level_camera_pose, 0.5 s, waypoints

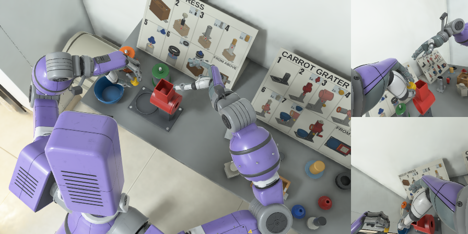R 17 992 490, -87 38 31, 42 25 87, 90, tips 15 -5 125, 24 99 126, 7 100 125, -10 40 66. L -137 1041 498, 52 85 -14, -75 37 -54, 15, tips 15 -30 124, 24 -60 125, 6 -60 125, -10 -43 56. Base. Camera 1369, -1 94 34, 100 1 0
R504748373413538531542525587090t500500500i500500500m500500500r500500500 L466760374552585486425537446015t500500500i500500500m500500500r500500500 B500500500

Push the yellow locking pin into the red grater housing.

R504748372413538531542525587090i500501500r500500499 L466760374552585486425537446000t502480493i498511496m500510495 B483581528
